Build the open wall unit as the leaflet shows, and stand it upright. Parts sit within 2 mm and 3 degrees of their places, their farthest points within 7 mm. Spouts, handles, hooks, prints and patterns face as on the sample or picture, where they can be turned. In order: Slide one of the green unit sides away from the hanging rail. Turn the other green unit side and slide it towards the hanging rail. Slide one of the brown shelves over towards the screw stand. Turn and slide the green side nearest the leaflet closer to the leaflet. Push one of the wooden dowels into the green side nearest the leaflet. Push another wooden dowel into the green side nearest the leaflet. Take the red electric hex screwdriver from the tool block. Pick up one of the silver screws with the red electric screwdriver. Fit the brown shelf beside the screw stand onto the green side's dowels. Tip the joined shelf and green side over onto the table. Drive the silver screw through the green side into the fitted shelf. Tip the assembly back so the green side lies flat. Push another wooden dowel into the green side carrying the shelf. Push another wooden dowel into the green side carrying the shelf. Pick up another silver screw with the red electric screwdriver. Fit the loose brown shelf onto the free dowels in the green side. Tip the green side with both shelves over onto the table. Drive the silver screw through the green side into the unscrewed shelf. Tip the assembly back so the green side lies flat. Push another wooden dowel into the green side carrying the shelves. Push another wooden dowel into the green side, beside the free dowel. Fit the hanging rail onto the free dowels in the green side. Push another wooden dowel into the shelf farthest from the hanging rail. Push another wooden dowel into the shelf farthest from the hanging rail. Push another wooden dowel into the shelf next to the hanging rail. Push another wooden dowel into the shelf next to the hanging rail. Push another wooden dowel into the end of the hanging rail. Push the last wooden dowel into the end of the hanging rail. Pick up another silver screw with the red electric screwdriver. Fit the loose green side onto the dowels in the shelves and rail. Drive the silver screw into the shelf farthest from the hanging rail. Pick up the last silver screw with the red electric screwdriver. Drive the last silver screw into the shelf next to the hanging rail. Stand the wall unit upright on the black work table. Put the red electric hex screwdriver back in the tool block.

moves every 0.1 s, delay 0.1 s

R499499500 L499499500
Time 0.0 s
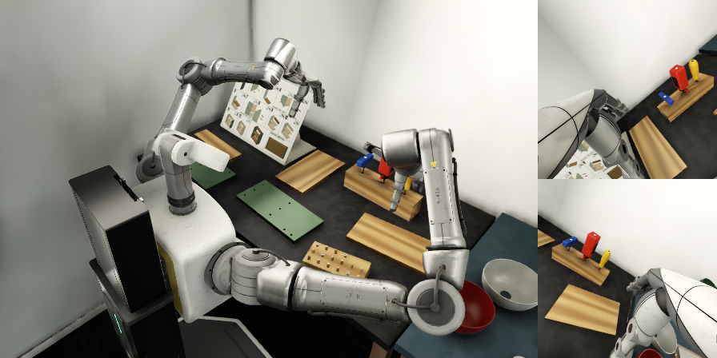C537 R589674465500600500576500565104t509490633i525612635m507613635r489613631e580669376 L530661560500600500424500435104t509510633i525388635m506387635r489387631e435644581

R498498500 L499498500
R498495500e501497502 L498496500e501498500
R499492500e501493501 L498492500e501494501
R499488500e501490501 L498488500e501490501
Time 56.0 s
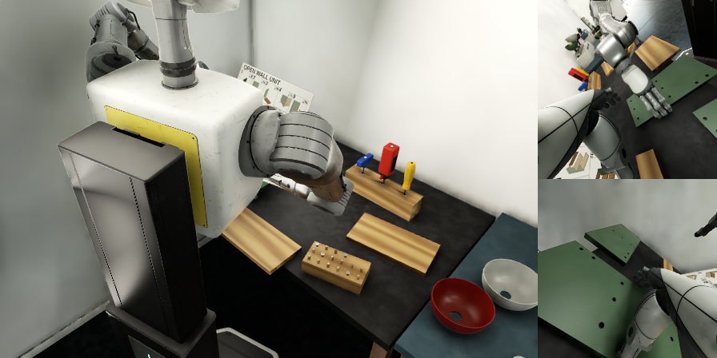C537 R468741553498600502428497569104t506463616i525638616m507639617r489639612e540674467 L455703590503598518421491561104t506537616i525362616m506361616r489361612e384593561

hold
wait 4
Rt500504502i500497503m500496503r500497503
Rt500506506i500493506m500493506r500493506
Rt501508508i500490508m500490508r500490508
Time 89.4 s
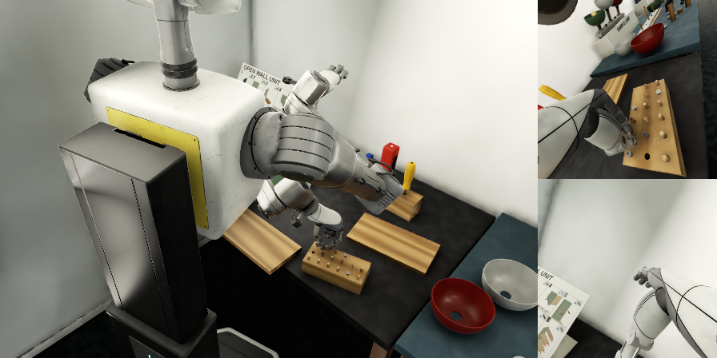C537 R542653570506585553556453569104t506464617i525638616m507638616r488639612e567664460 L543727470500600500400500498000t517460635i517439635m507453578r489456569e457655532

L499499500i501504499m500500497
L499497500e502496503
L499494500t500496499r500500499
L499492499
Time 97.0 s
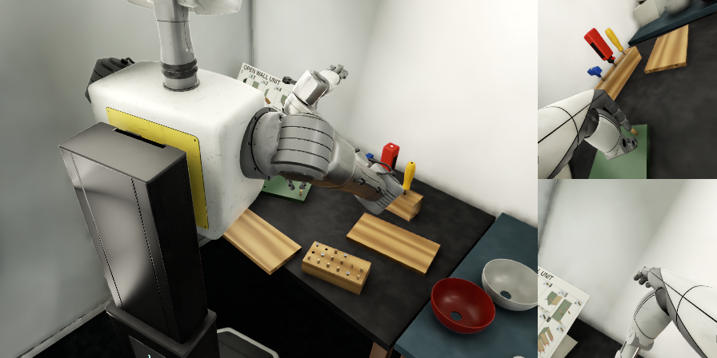C537 R542653570506585553556453569104t506464617i525638616m507638616r488639612e567664460 L523727541500600501402500482005t516465634i517434635m507454580r489457571e422636557

hold
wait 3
L500501499
L501503498499500500500
L500507498
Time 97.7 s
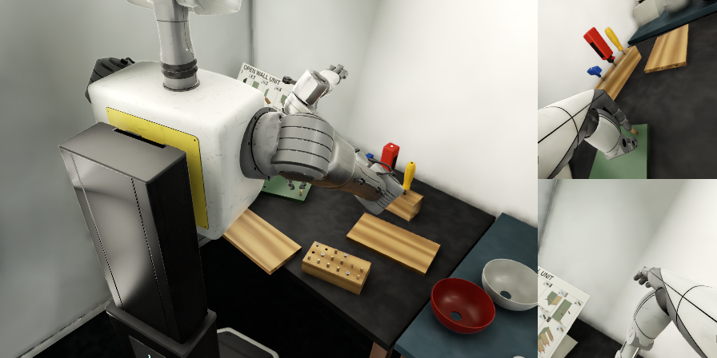C537 R542653570506585553556453569104t506464617i525638616m507638616r488639612e567664460 L523728541500600501402500482005t516465634i517434635m507454580r489457571e422636557

L500510499
L499513499
L498514499
hold
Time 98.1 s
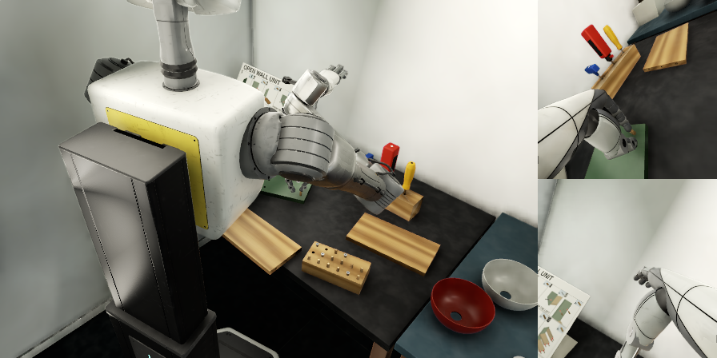C537 R542653570506585553556453569104t506464617i525638616m507638616r488639612e567664460 L524730541501600500402501482004t516465634i517436635m507454580r489457571e423639556

L496513498i499496502
Li499496502
Li499495502
Li499494502
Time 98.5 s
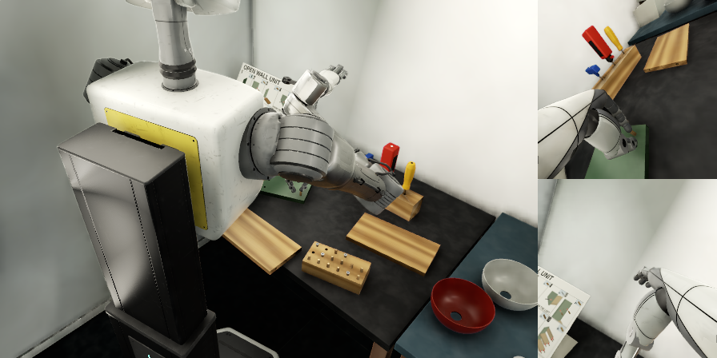C537 R542653569506585553556453569104t506464617i525638616m507638616r488639612e567664460 L524730542502600500402502482003t516465634i517438634m507454580r489457571e422640555

Li499493502
Li499492503
Li499492503
Li498491503
Li498490503
Li498489503
hold
Rt500502502i500497504m500499501 Li498488502
Rt501509508i500490511m500493507r500496504
Rt502517512i500483514m500487512r500492508 Li498487502
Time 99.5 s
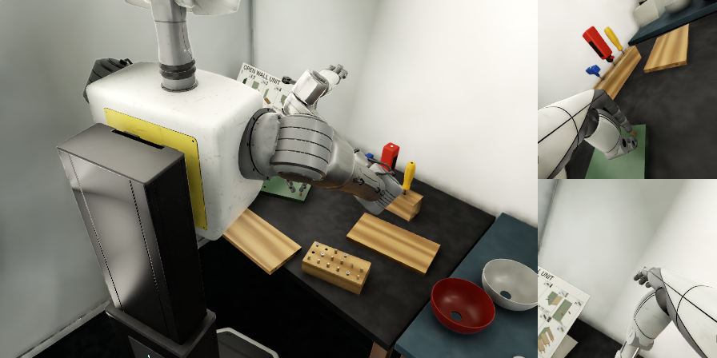C537 R541653569506585553555453569104t506465618i525637618m507638617r488639612e567664460 L524730541502600500402502482003t516465634i517437635m507453580r489457571e422640555

Rt502522513i500478514m500484513r500482515 Li498487503
Rt502517508m500483511r500480514 Li498486503
Rt501510504i500491504m500487507r500487508
Rr500491504 Li498486503
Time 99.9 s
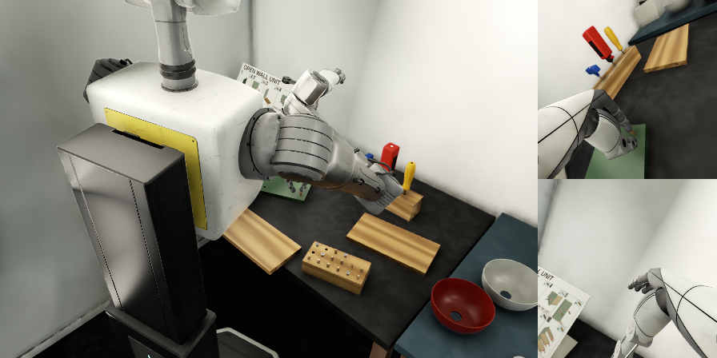C537 R541653569506585553555453569104t509488632i525614634m507618633r488619628e567664460 L524730541502600500402502482004t516465634i517436634m507453580r489457571e422640555

Li498485503
R502501500t501504501i500496501m500497501r500494502
R506504498499500498500t501507501i500492501m500494500r500493501 L497509499
R511508495498499494500t501509500i500490500m500491500r500491500 L497503499i498484503
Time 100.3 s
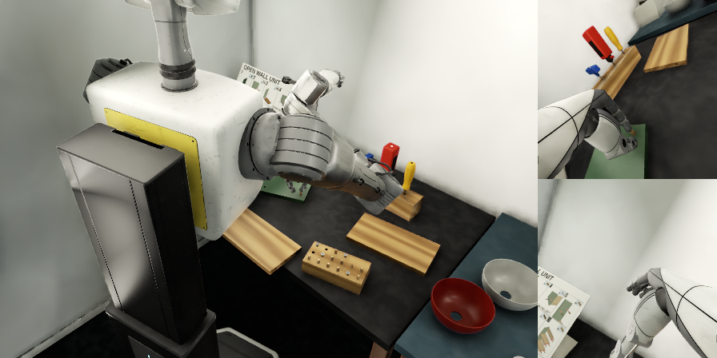C537 R542653569506585553555453569104t509491633i525611635m507613635r488612631e567664460 L524730541502600500402502482004t516465634i517436635m507453580r489457571e422640555

R518512491498497491500t502510500i500490500m500490500r500490500 L499495499i498485503
R523516488497496488500t502510500i500490500m500490500r500490500 L500488499i498487503
R526519486496495485500t502510500i500495500m500490500r500489500e523493476 L500485498i500506499
R526520485495495484500t501505500i500495500m500495500r500495500e523491475 L499487498i501512498
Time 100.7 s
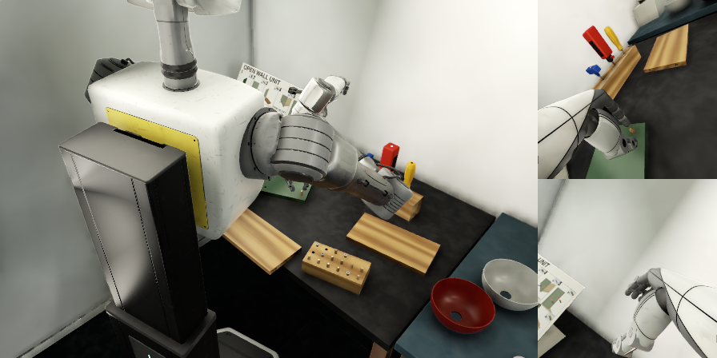C537 R550658567515585550547449572079t511504634i525597635m507600635r489600631e573664453 L523728542500600500402500482012t516465634i515420638m507453580r489457571e422637557

R526520485495495484500t501504500i500495500m500495500r500495500e520492477 L499492499i502511497
R524520486495495483500i500499500m500499500e517493479
R522520488495496483500t500507500i500497500m500498500e515493482 Li500503499
R521519488495496483500t500501500i500499500m500498500 Li500501500
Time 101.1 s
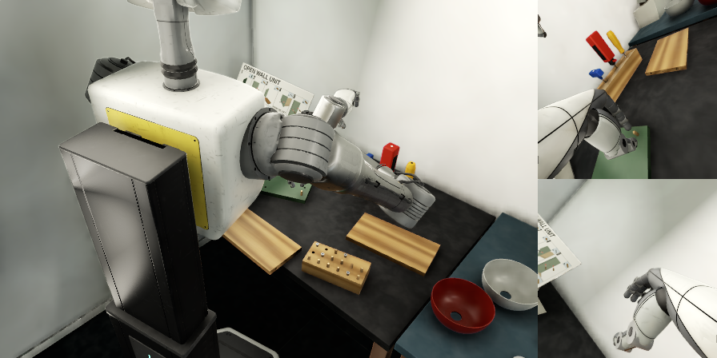C537 R562667561533582546527445579066t512511634i525592635m506593635r489592631e582660443 L523725541500600500402500482006t516465634i517433635m507453580r489457571e422634558

R519518488494496483500t500503500i500497500
R516517488494496484500t500497500i501500500m500498500
R514516489494497484500i501500500
R514516490494497483500i500501500
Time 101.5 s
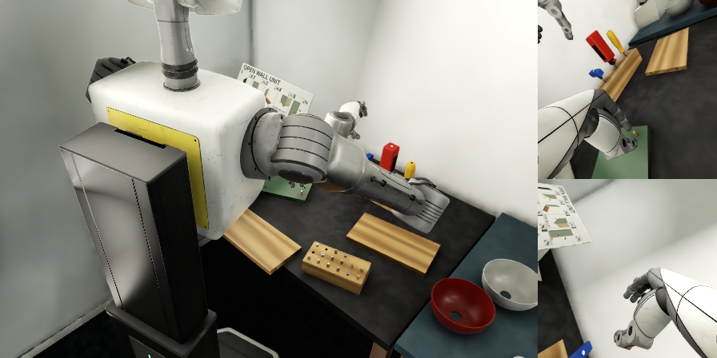C537 R571675556551575542508447584061t513514634i525590635m506591635r489591631e587657436 L523725541500600500402500482005t516465634i517434635m507453580r489457571e422634558

R513516490494497483500e506493494
R512515490494497483500e506493495
R510514490494497484500e504496497
R510514490494498484500e503498498
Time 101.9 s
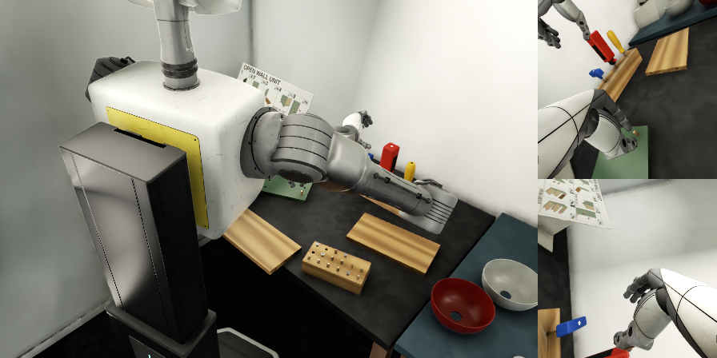C537 R578682552567563539491455589063t512511634i525591635m506591635r489591631e590655433 L523725541500600500402500482005t516465634i517434635m507453580r489457571e422634558

R509513491494498483500e502498499
R508513491493498483500e501498500
R507513491493499483500e500499501
R507513491493499483500
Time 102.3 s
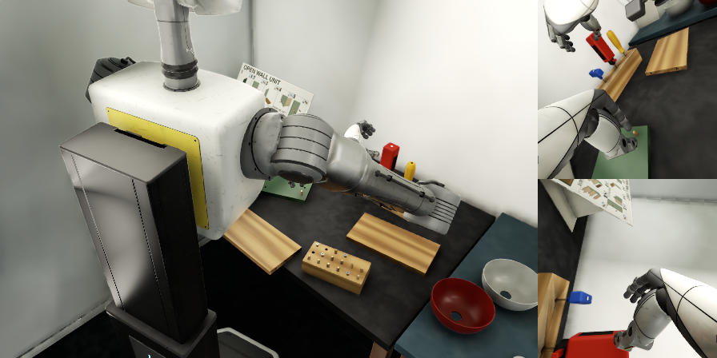C537 R583688548580547537477467592063t512511634i525591635m506591635r489591631e591654431 L523725541500600500402500482005t516465634i517434635m507453580r489457571e422634558

R507512492493499484500
R507512492494499484500
R506512492494499484500
R505511493494499486500
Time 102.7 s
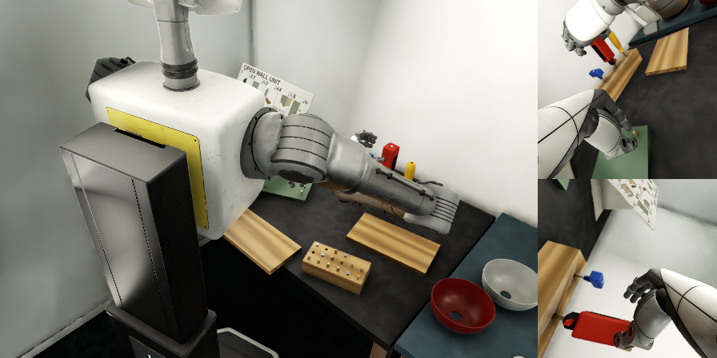C537 R587693544590528534469483594063t512511634i525591635m506591635r489591631e591654431 L523725541500600500402500482005t516465634i517434635m507453580r489457571e422634558

R504508494495499489500
R502505496497499492500e500498504
R501503497498500495500
R501502498498500496500
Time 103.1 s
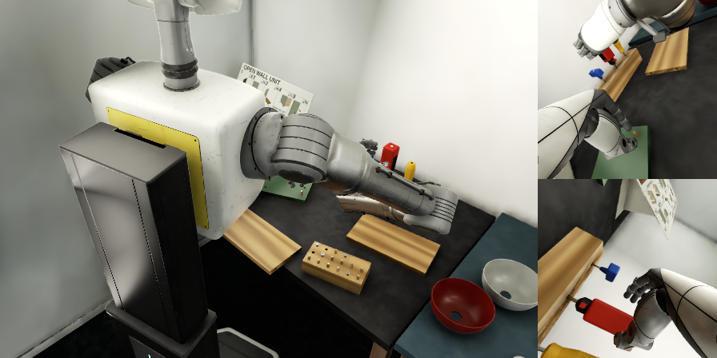C537 R590696542593513534466496594063t512511634i525591635m506591635r489591631e591654432 L523725541500600500402500482005t516465634i517434635m507453580r489457571e422634558

R500502498
R500500498500500498500
R500499499500500499500
hold
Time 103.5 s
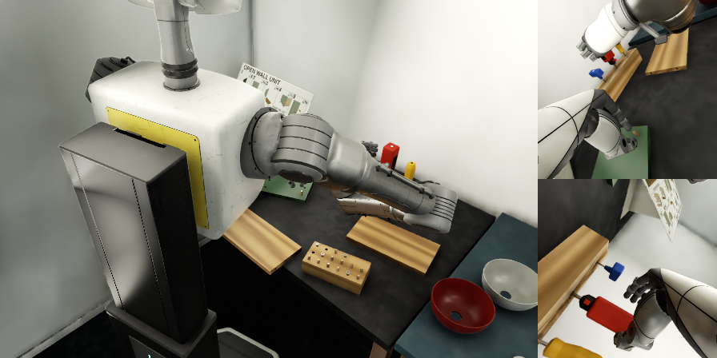C537 R590697541593511534466498594063t512511634i525591635m506591635r489591631e591655432 L523725541500600500402500482005t516465634i517434635m507453580r489457571e422634558

hold
R499499499
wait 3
L498499500
hold
L499499500
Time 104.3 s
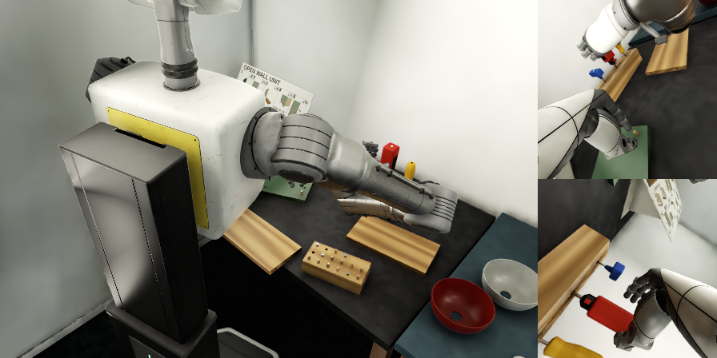C537 R590697541593511534466498594063t512511634i525591635m506591635r489591631e591655432 L523725541500600500402500482005t516465634i517434635m507453580r489457571e422634558

hold
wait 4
R503499502t500502500i500499500r500498500
R508499504t500506500i500497500m500498500
R514499507t500502500i500499500m500499500r500499500
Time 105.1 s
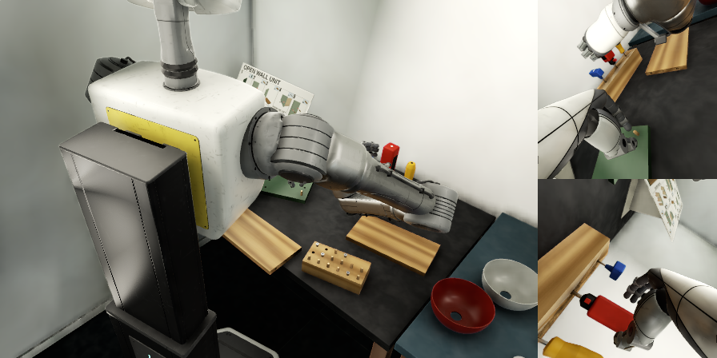C537 R592697542593511534466498594062t512512634i525590635m506591635r489590631e591654432 L523725541500600500402500482005t516465634i517434635m507453580r489457571e422634558

R519500508501499500500t500503500i500498500m500499500
R523501509t500498500i500499500m500499500
R525502509i500499500
R523502508i500501500
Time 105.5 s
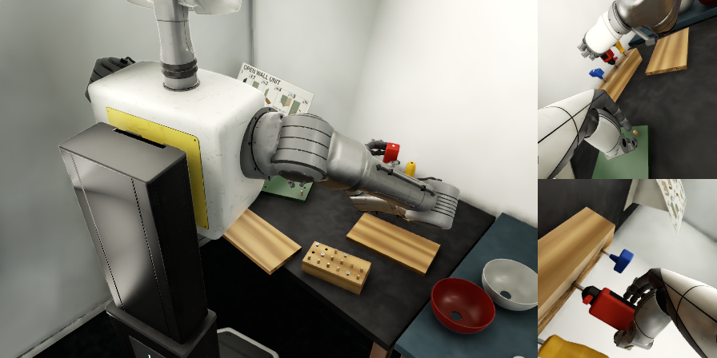C537 R601698546593510535465498594060t512513634i525588635m506589635r489590631e592653433 L523725541500600500402500482005t516465634i517434635m507453580r489457571e422634558

R519501507e502494508
R513500504
R509499502
R506499502
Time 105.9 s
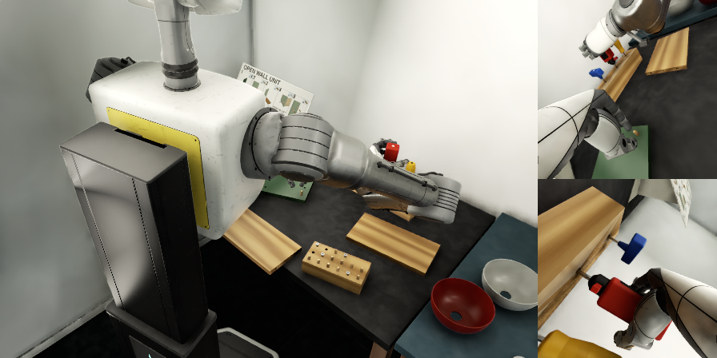C537 R609699549593510535465498594060t512513634i525589635m506589635r489590631e593650435 L523725541500600500402500482005t516465634i517434635m507453580r489457571e422634558

R504499502
hold
hold
hold
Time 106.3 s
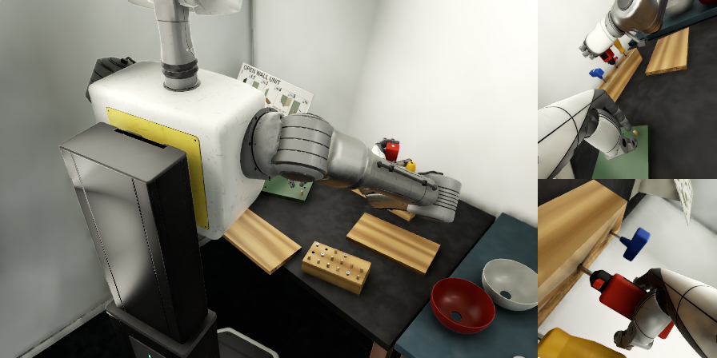C537 R610699550593510535465498594060t512513634i525589635m506589635r489590631e593650435 L523725541500600500402500482005t516465634i517434635m507453580r489457571e422634558

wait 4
Rt501504500i500497500m500496500r500497500
Rt501505500i500495500m500495500r500495500
Rt501505500i500495500m500495500r500495500
Rt501504500i500495500m500495500r500495500
Rt501504500i500495500m500495500r500495500
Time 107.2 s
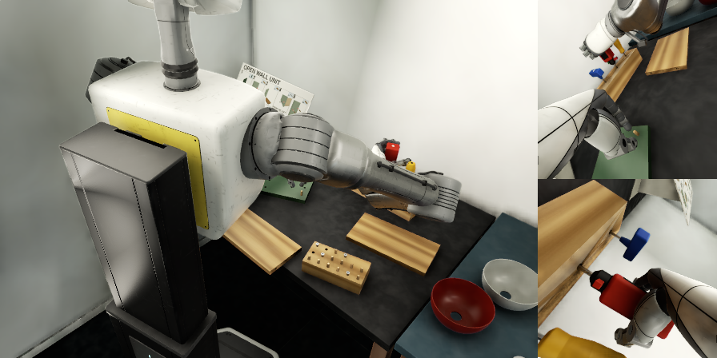C537 R610699550593510535465498594051t513517634i525585635m506584635r489585631e593650435 L523725541500600500402500482005t516465634i517434635m507453580r489457571e422634558

Ri500495500m500495500r500495500
Rt501503500i500495500m500495500r500495500
Rt501503500i500495500m500495500r500495500
Rt501503500i500495500m500495500r500495500
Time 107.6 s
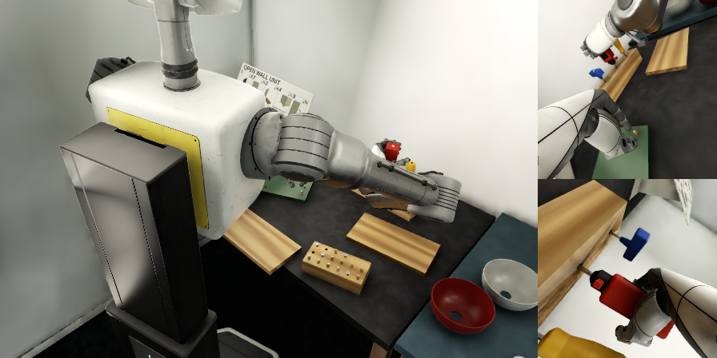C537 R610699550593510535465498594040t514521634i525578636m506578635r489579631e593650435 L523725541500600500402500482005t516465634i517434635m507453580r489457571e422634558

Rt501503500i500495500m500495500r500495500
Rt501504500i500495500m500495500r500495500
Ri500495500m500495500r500495500
Rt500500501i500495500m500495500r500495500
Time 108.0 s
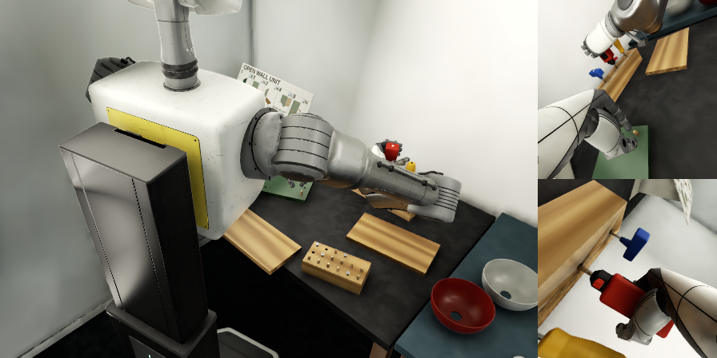C537 R610699550593510535465498594030t514525634i525572636m506571635r489572631e593650435 L523725541500600500402500482005t516465634i517434635m507453580r489457571e422634558

Rt500498500i500494500m500495500r500495500
Ri500494500m500495500r500495500
Ri500500499m500495500r500495500
Ri500502500m500495500r500495500
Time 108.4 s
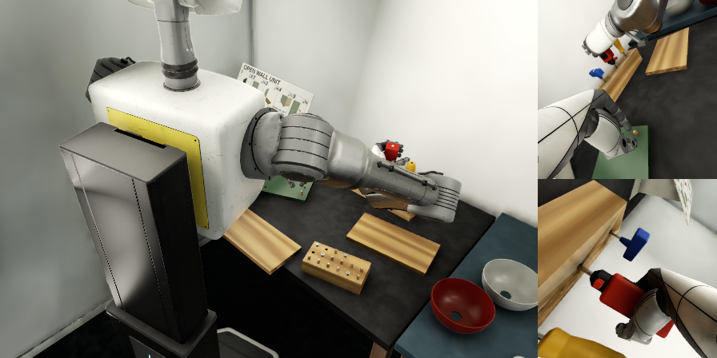C537 R610699550593510535465498594025t514524634i525565636m506565636r489566631e593650435 L523725541500600500402500482005t516465634i517434635m507453580r489457571e422634558

Rm500494500r500495500
Rm500494499r500495500
Rt501508499i499496499m500498499
Rt502523495i498487496m500496497r500497500
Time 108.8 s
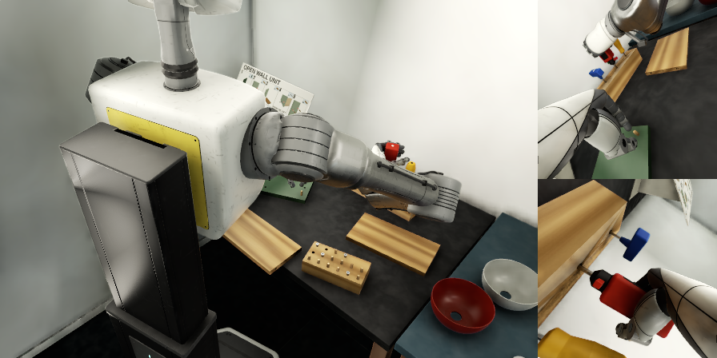C537 R610699550593510535465498594021t514524634i525567636m506557635r489559632e593650435 L523725541500600500402500482005t516465634i517434635m507453580r489457571e422634558

Rt504534489i498481493m500493496r500495498
R499496499t503532488i498482493m499492496r500492496
R499492499t502527490i498486494r500491496
R499486500t500522492m500498499r500494497
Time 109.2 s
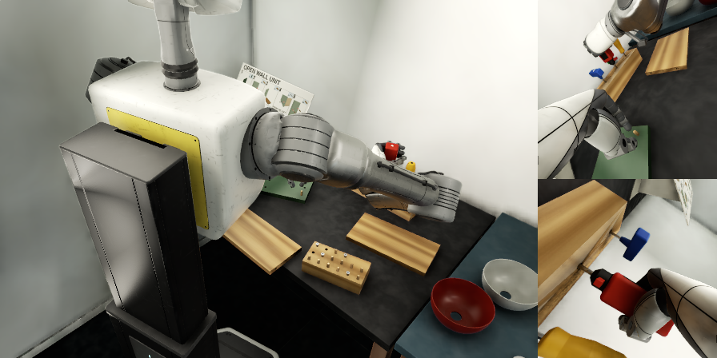C537 R610699549593510535465498594000t517538630i524559633m506550631r489556630e593650435 L523725541500600500402500482005t516465634i517434635m507453580r489457571e422634558

R498481500t500522492
R498477499500500500500t500522492i498489496r500497499
R498473499t500522493m500499499
R498473500500501500500t499521493m500498499e507487501
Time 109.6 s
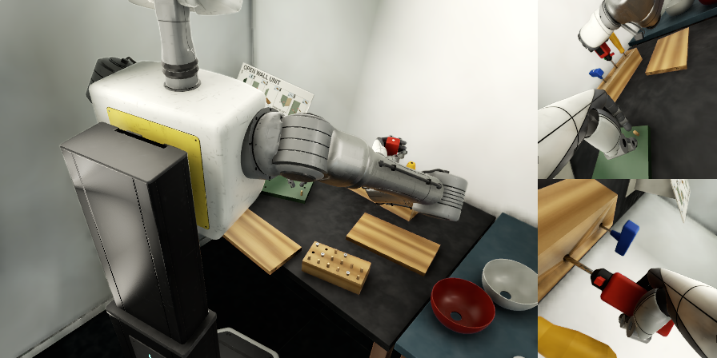C537 R610692549593510535465498594000t517539630i523557632m506549631r489554629e595647434 L523725541500600500402500482005t516465634i517434635m507453580r489457571e422634558

R499476500t499521493e506487502
R499480500t499522493
R499484499t498521493m500498499
R499488499t498521492
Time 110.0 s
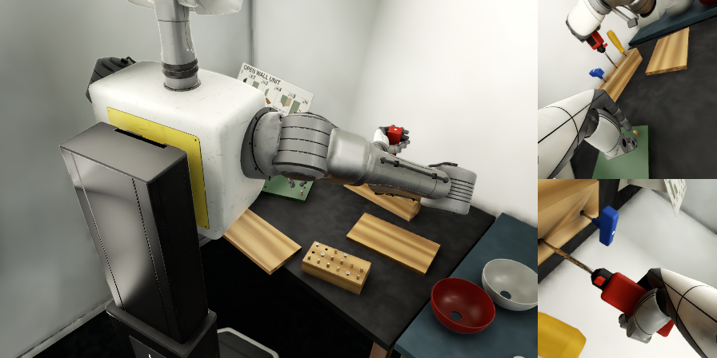C537 R610682550593509535465498594000t517539630i523558632m506548630r488554629e598642433 L523725542500600500402500482005t516465634i517434635m507453580r489457571e422634558

R499491499t498522492m499498498
R498494499t498521493i500490497
Rt497520493r500496499
Rt497520493
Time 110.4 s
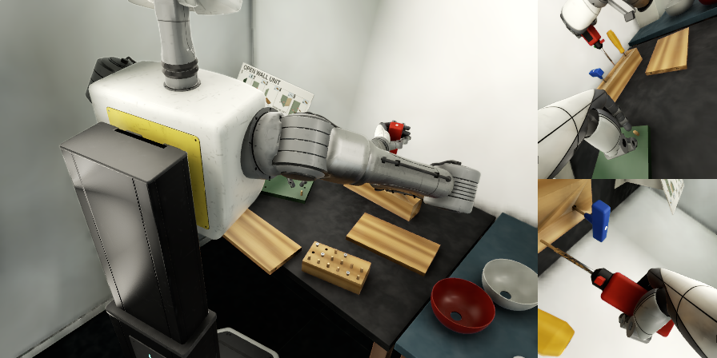C537 R610679549593510535465498594000t517539630i523558632m505548629r488554629e599640432 L523725541500600500402500482005t516465634i517434635m507453580r489457571e422634558

Rt497520493
Rt496520494i498489496r501495498
Rt496520494i498488496
Rt496520494
R498498500t496521493i498489496r500496499
Rt496522493i498490496
R498498500500500501500t495522493
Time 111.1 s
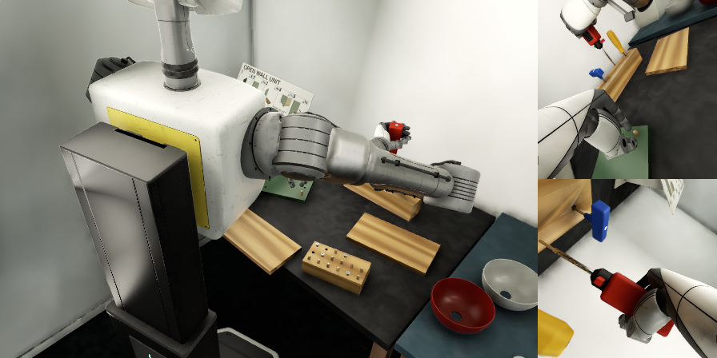C537 R610679549593509535466498594000t517538630i524558633m505547629r489554630e599640432 L523725541500600500402500482005t516465634i517434635m507453580r489457571e422634558

Rt495521493i499489496m500498499r500495498
Rt495521493
R499497499t495521493i499490497
R499491499t494521493r500496498
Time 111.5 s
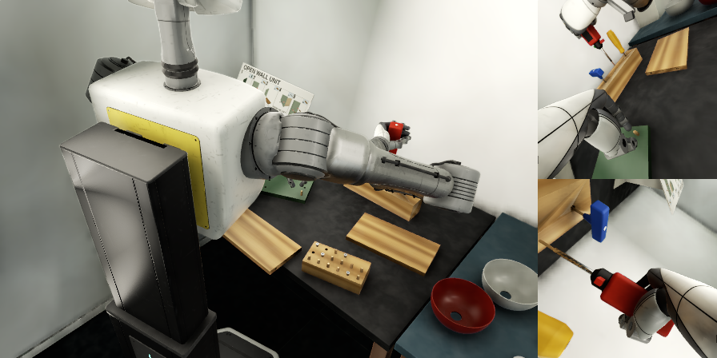C537 R610679549593510535466498594000t517538630i524558632m505547629r489554629e599640432 L523725541500600500402500482005t516465634i517434635m507453580r489457571e422634558

R498484499501500500500t494521493
R498477499503500500500t494521493i498489496
R499474500505500500500t493521493r500497499
R499477500504500500500t493521493r500498499e503492502
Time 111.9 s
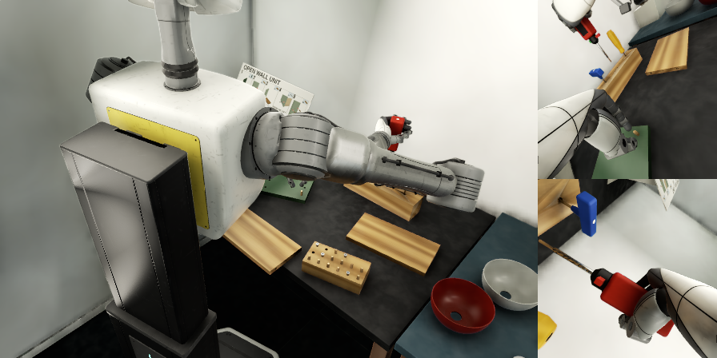C537 R610672549593509535465495594000t517538630i524558633m505547629r489553629e600638431 L523725541500600500402500482005t516465634i517434635m507453580r489457571e422634558

R499483499503500500500t493521493e502494503
R499490499502500500500t493521493m500498498e500499502
Rt492521493e499501503
Rt492521493
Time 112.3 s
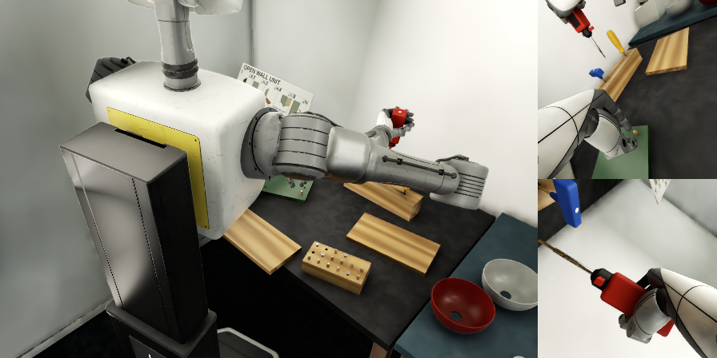C537 R610667549593507535465491593000t517538630i524558633m505546628r489554628e601636431 L523725541500600500402500482005t516465634i517434635m507453580r489457571e422634558

Rt492520493
R498498499500500500500t492520493
Rt491520493 B494502497
Rt491520493 B484506492
Rt491520494 B473510486
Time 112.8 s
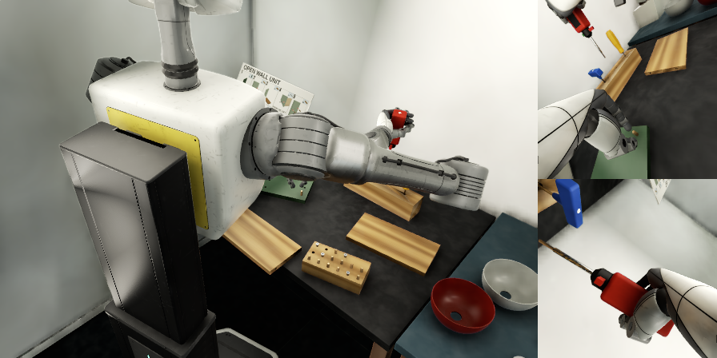C537 R610667548594507535466491594000t517538630i524558633m505546628r489553628e600636430 L523725540499600499402499483005t516465634i517434635m507453580r489457571e421634557

R495494496t491520494 B464514480
Rt491520493 B455517475
Rt491521493 L498499499 B448520472
Rt491521493 B443522470
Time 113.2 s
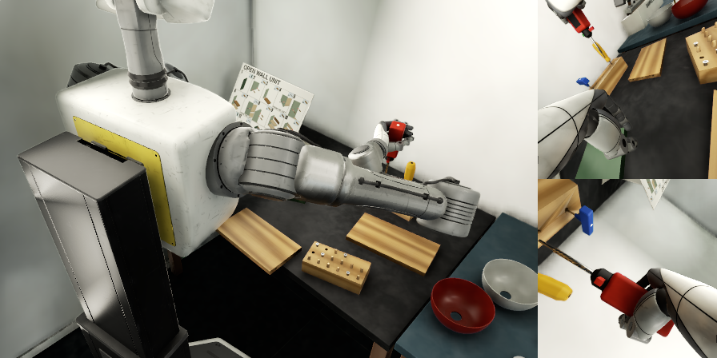C537 R603666525596507528472491596000t517538630i524558633m505546628r489553628e588636410 L516725523500600500401500489005t516465634i517434635m507453580r489457571e417634549

Rt491520493 B441523468
Rt491520493 B440523467
Rt491520493 B441522467
Rt491520494 B445521470
